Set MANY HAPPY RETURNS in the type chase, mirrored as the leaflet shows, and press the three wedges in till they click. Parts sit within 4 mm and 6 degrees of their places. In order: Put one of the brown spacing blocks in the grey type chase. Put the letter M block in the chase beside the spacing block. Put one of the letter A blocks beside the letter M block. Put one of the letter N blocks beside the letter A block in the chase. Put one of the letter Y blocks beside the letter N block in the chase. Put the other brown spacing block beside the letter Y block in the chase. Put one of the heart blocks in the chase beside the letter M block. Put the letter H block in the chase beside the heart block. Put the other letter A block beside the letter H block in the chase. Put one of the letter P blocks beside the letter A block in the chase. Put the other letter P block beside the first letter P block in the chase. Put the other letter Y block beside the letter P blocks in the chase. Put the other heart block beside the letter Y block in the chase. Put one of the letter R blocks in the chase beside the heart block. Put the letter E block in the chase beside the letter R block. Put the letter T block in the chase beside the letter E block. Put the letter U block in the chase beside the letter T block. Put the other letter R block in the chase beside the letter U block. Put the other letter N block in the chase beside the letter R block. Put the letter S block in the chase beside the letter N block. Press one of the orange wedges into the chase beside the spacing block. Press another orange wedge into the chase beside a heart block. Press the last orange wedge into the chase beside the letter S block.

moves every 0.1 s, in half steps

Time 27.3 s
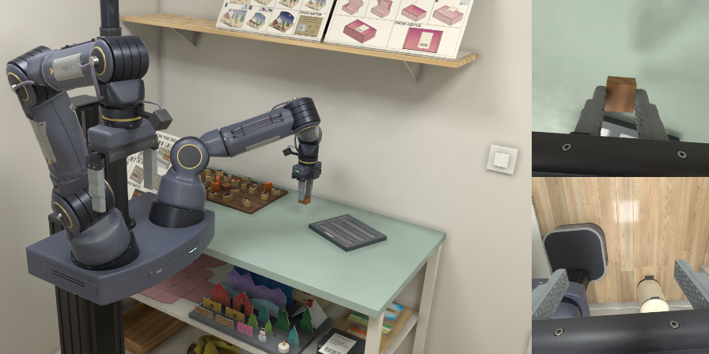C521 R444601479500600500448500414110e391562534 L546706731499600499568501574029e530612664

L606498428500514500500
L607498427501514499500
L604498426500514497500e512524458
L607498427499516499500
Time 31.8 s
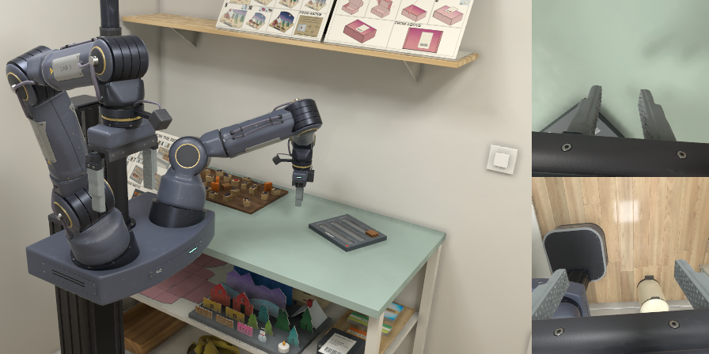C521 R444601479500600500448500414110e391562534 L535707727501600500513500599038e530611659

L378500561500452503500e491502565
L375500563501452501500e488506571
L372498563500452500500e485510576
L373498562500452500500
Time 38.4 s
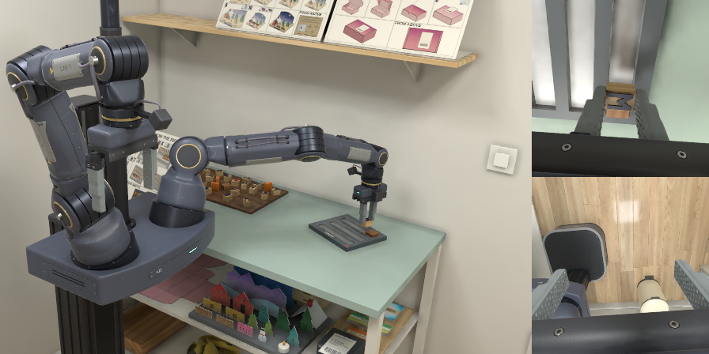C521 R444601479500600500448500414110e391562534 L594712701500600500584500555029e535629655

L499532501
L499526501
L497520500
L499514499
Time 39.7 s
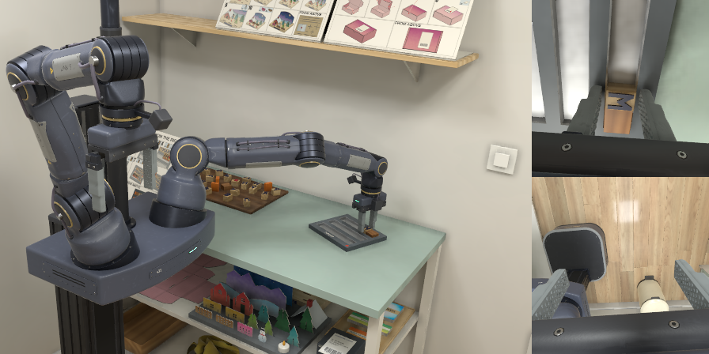C521 R444601479500600500448500414110e391562534 L594718701500600500583500555038e536634656

L497476500
L499464501
L497456503500502500500
L486456511500506500500
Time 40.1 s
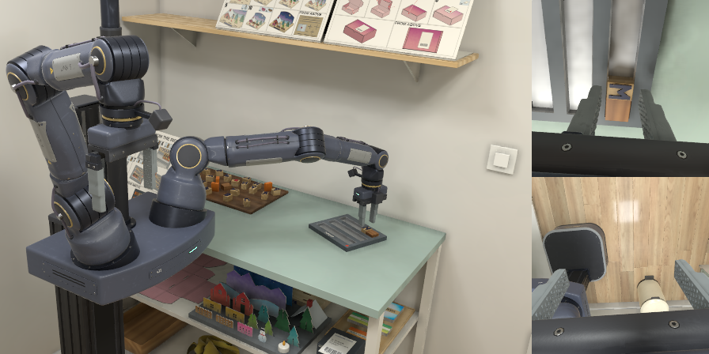C521 R444601479500600500448500414110e391562534 L594711701500600500584500554038e535630655

L469464525500512500500
L438476554500524500500e493466501
L416486577500534500500
L400492592500538500500
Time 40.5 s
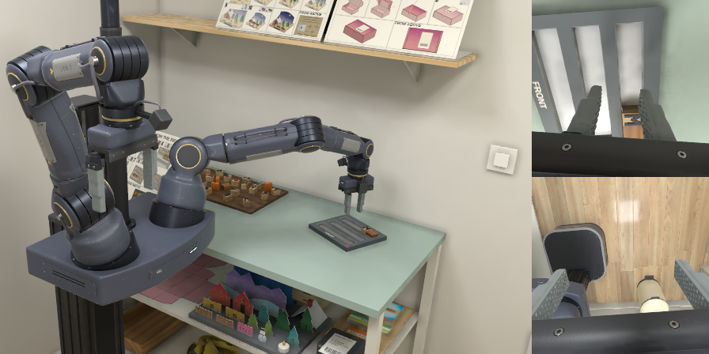C521 R444601479500600500448500414110e391562534 L581707713500600500592500538038e534623656

L394496595500542500500
L391500597500544500500e485472554
L394500595500542500500e484480558
L394498595500542500500e481484563
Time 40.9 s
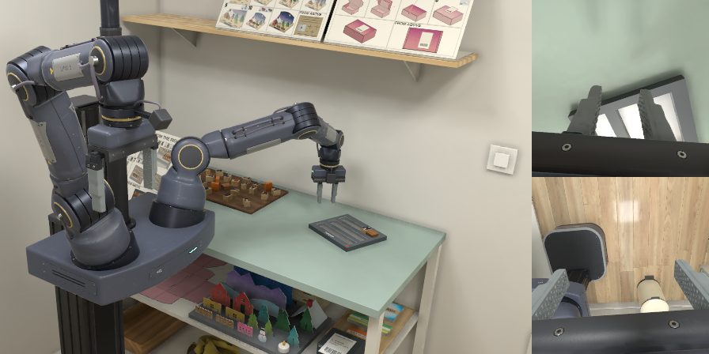C521 R444601479500600500448500414110e391562534 L560707733500600499600500510038e531616667

L394498595501542501500
L394498598501544501500
L398498593500542500500
L394498595500542500500e466502580
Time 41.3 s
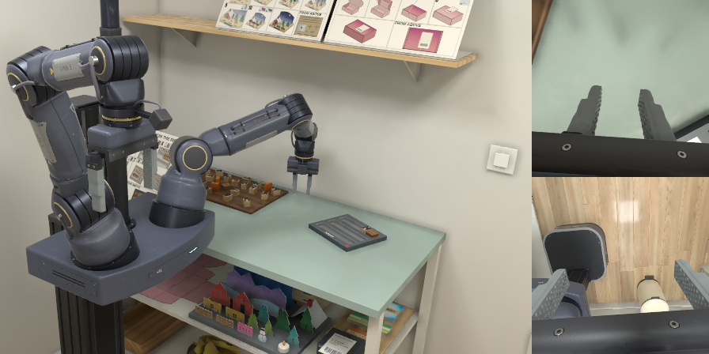C521 R444601479500600500448500414110e391563534 L539707752500600500598500479038e525614682

L391498598500544500500e462508582
L395498593500542500500e458514580
L391494598500544500500e449516583
L394494595500542500500e444520583
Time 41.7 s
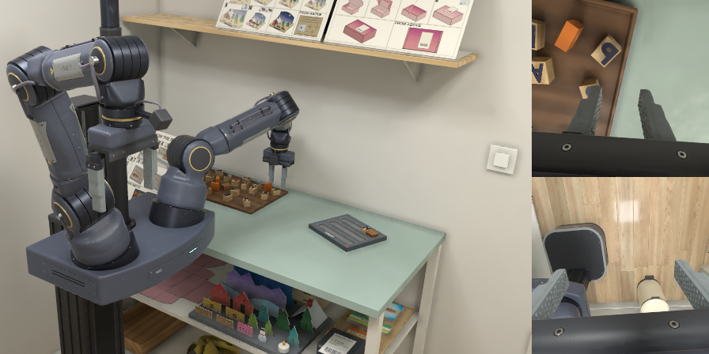C521 R444601479500600500448500414110e391563534 L517707772500600499587500451038e516616699

L393492596500542500500e438526583
L394494595501542499500
L398494591501542499500
L410494579501536499500
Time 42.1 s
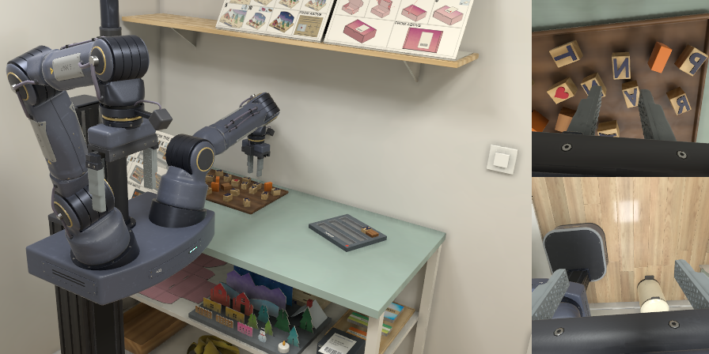C521 R444601479500600500448500414110e391562534 L497706791500600499569500428038e502622716

L434494558500526500500
L458494538500516500500
L479498518501508499500
L491498506503504500500
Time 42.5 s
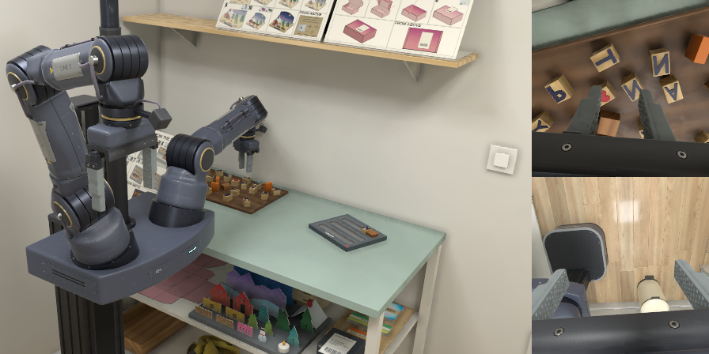C521 R444601479500600500448500414110e391562534 L489706798500600499561499421038e493626723

hold
L500498500500500500500
hold
hold
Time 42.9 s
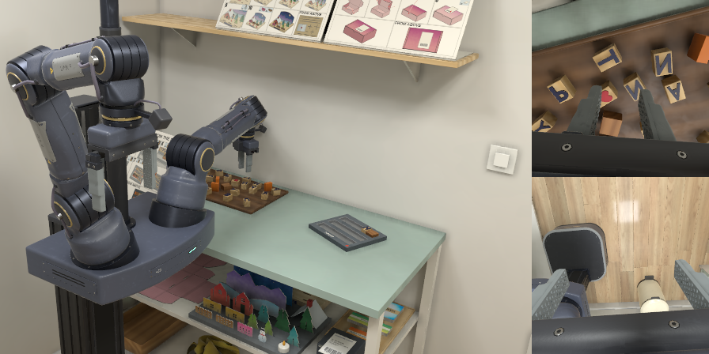C521 R444601479500600500448500414110e391562534 L489706799500600500561500421038e492626723

B499500500
B492500500
B480501500
B465502500
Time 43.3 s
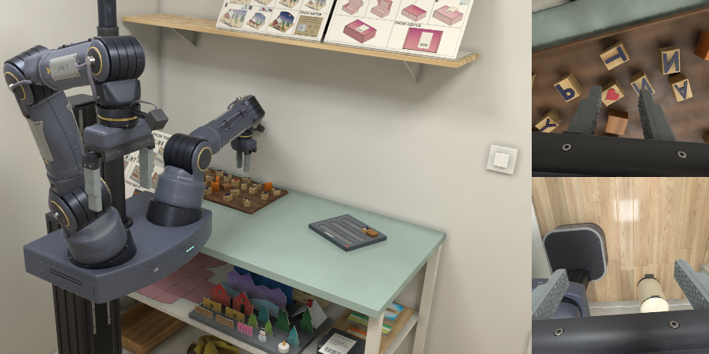C521 R440601482500600500448500414110e389562535 L485705801500600500561500421038e489626725

B452503500
B443503501
B437504501
B436504501
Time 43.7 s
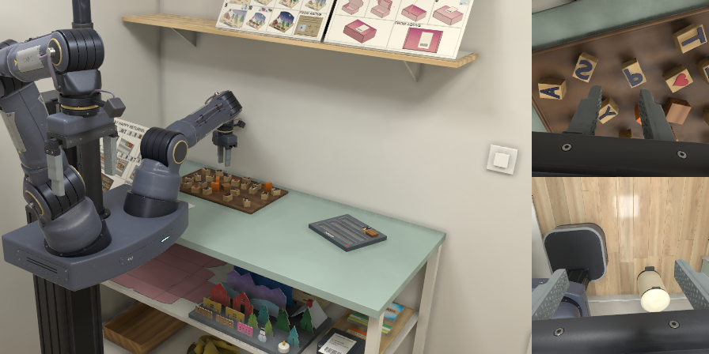C521 R420601496500600500449500414110e370562548 L465706815500600500561500421038e471627738

B441504500
B449503500
B461502500
B475501501
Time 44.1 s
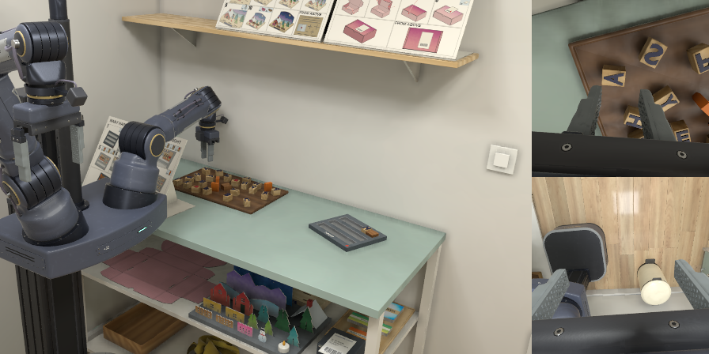C521 R404601507500600500449500414110e353562560 L448706826500600499561499421038e453626750

B489501501
hold
hold
hold
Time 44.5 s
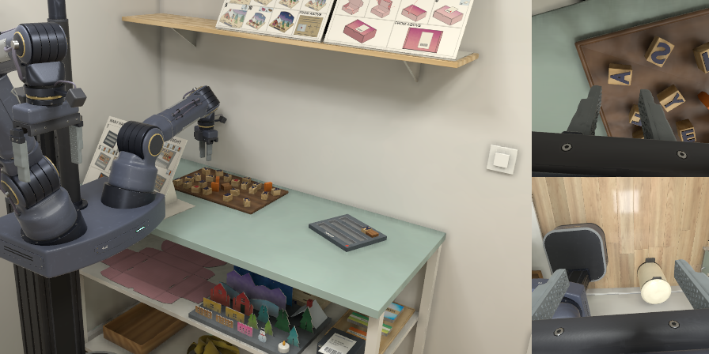C521 R404601507500600500449500414110e351562561 L448706827500600500561500421038e451626752

hold
hold
hold
L499500499
L500508500
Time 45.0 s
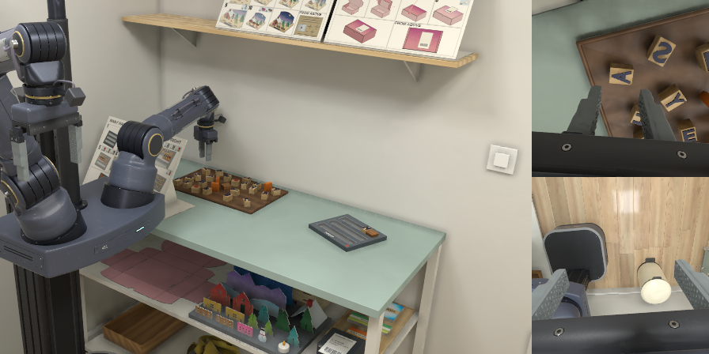C521 R403601508500600500449500414110e351562562 L447706827500600499561500421038e451626752

L503520500
L503536500
L500546500
L499544501
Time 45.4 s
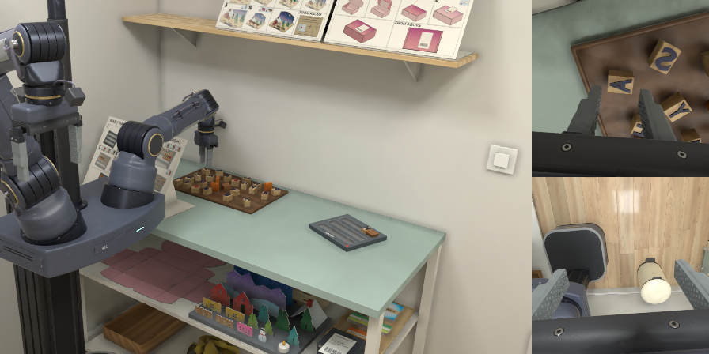C521 R403601508500600500449500414110e351562562 L448712827500600499561500421038e450631753

L499538499
L499524499
L499512499501500499485
hold
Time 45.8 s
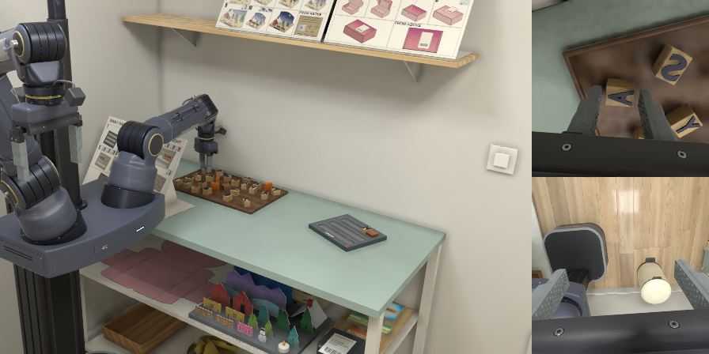C521 R403601508500600500449500414110e351562562 L448718827500600500561500421038e450634753

L499500499
hold
hold
hold
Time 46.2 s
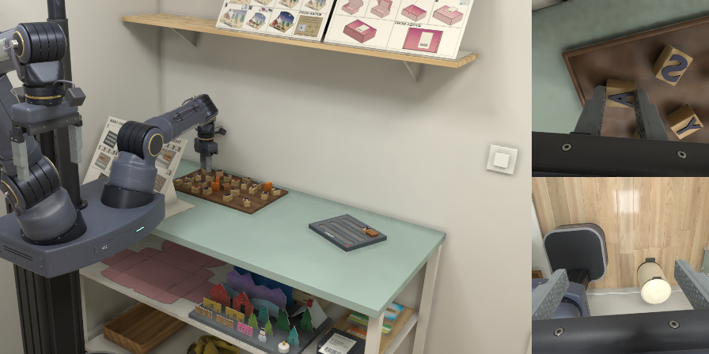C521 R403601508500600500449500414110e351562562 L448719827500600500561500421029e450634753

L497496500
L497488500500500500492
L499476499
L499458499
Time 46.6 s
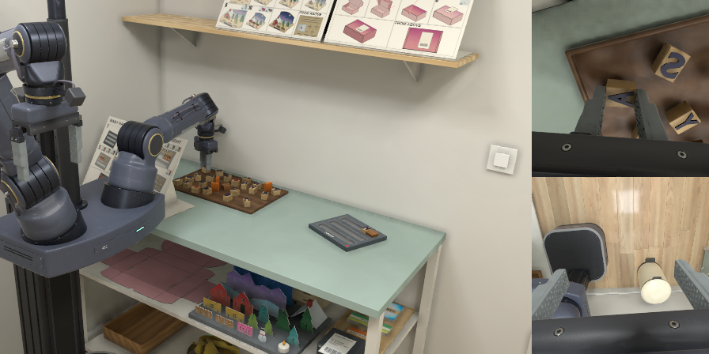C521 R403601508500600500449500414110e351562562 L448716827500600500561500421029e450633753

L501446496500502500500
L512448486500506500500
L530460471500514500500
L559476446500526500500e557458453
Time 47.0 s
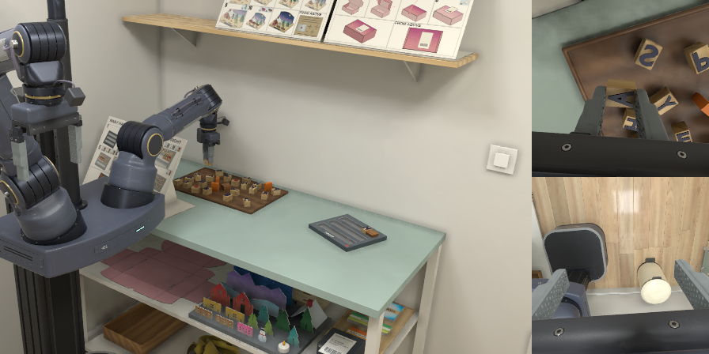C521 R403601508500600500449500414110e351562562 L452707823501600500556500417029e453625750

L588486421500538500500
L603492406501544501500
L605496401499546501500
L606498400499546501500
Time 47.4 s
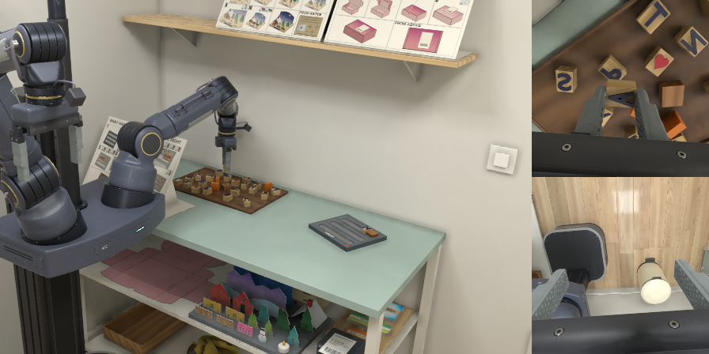C521 R404601507500600500449500414110e351562562 L473706805500600500528500404029e467614736

L608498401500546500500e548464426
L611498399500548500500e545470426
L606498400500546500500e538476430
L606498403499546499500e532482436
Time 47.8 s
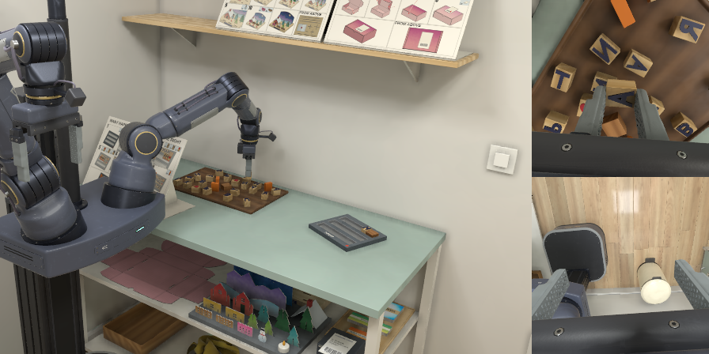C521 R404601507500600500449500414110e351562562 L495706784500600500495500400029e476608721

L605498404499546499500e529490438
L605498404500546500500
L608498401500546500500
L609498400500546500500
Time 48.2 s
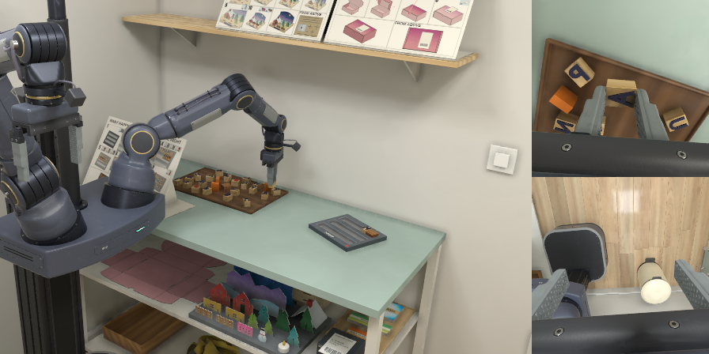C521 R404601507500600500449500414110e351562562 L517706764500600500463500407029e482606708

L606498403500546500500
L606498400500548500500e528524448
L608498401499548499500
L606498403499546499500
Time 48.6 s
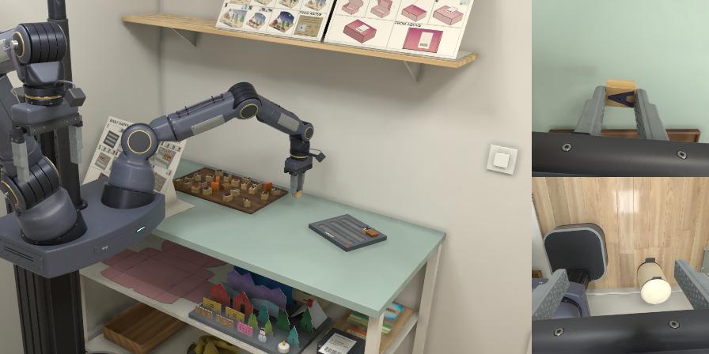C521 R404601507500600500449500414110e351562562 L540706744500600500434500425029e487611698

L602496407499544499500
L588496418500538500500
L566496439501528499500
L540498461500518497500
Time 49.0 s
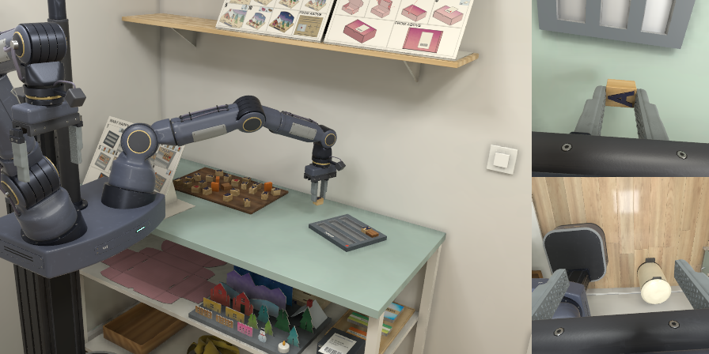C521 R404601507500600500449500414110e351562562 L556705729500600500418500443029e491620694

L522496479499510499500
L507498493
hold
hold
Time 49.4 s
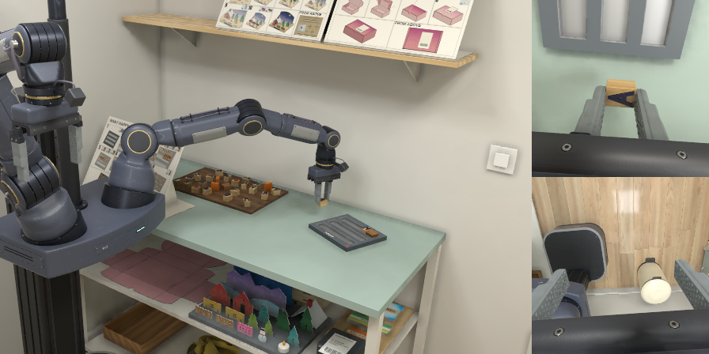C521 R404601507500600500449500414110e351562562 L558705727500600500416500445029e492623694

hold
hold
L497496500
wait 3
B501500500
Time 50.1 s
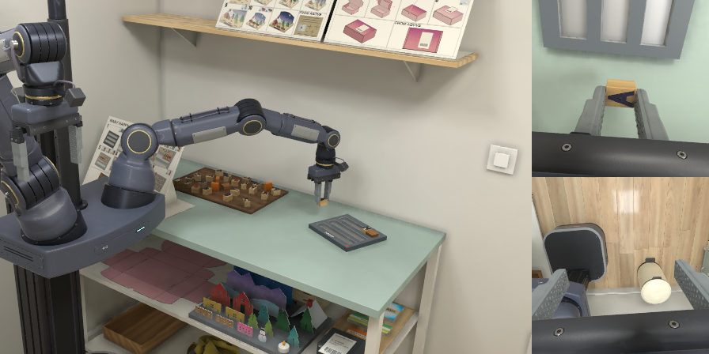C521 R404601507500600500449500414110e351562562 L558705727500600500416500445029e492622694

B508500500
B522499500
B538498500
B550498500
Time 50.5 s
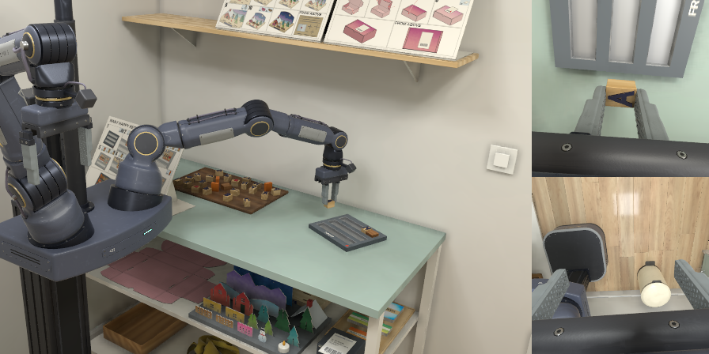C521 R412601502500600500449500414110e357562557 L567705722500600500416500445029e498622690

L503500497 B557498500
B559498500
B554498500
B544498500
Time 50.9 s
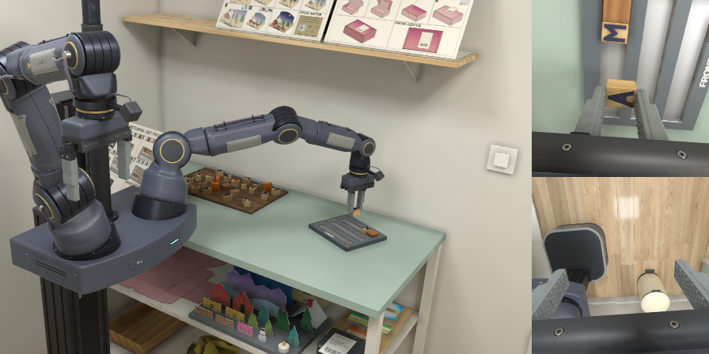C521 R432601489500600500449500414110e377562545 L587705709500600500416500445029e518623677

B531498500
B515499500
hold
hold
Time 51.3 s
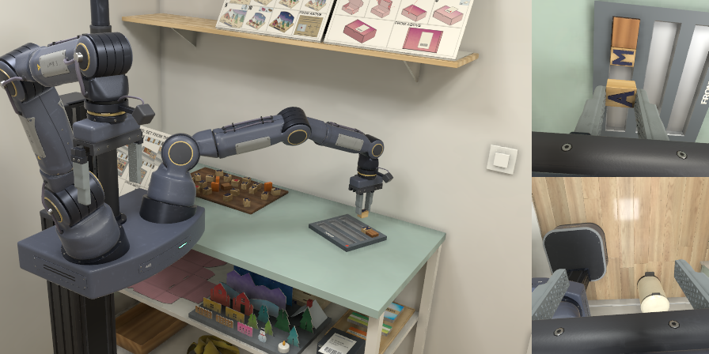C521 R436601486500600500449500414110e383562541 L591705707500600500416500445029e524622673

hold
hold
hold
hold
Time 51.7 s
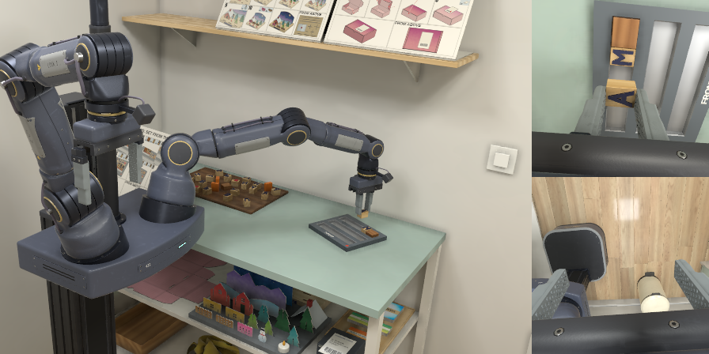C521 R436601486500600500449500414110e383562540 L591705706500600500416500445029e524622673

hold
L500514497
L500530494
L500532494
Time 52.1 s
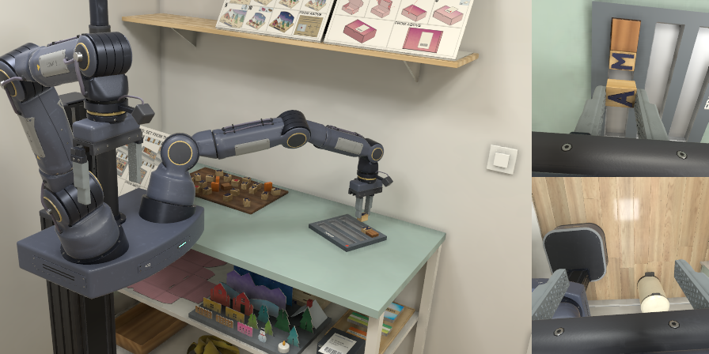C521 R436601486500600500449500414110e383562540 L591709706500600500416500445029e524624673

L500522497
L500520497
L499522499
L497524500
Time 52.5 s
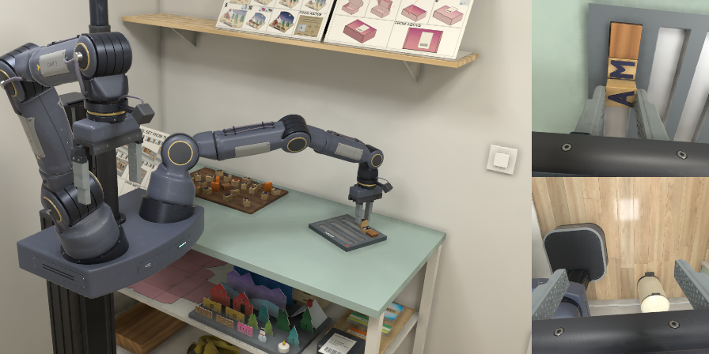C521 R436601486500600500449500414110e383562540 L591714705500600500416500445029e525628673

L497524500
L499520499
L500514497
L500508497
